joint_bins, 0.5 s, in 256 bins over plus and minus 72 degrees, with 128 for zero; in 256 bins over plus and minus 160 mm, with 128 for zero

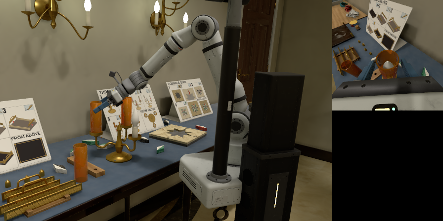R joints -50 19 116 100 27 57, 375 528 1026, 10 82 -57, 99 -11 1, 70. Torso joints 449. Base. Camera -933 681 1333, 91 -34 -23, -34 -94 4

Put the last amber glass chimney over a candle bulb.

130 115 130 105 129 152 181 128 128 128 128
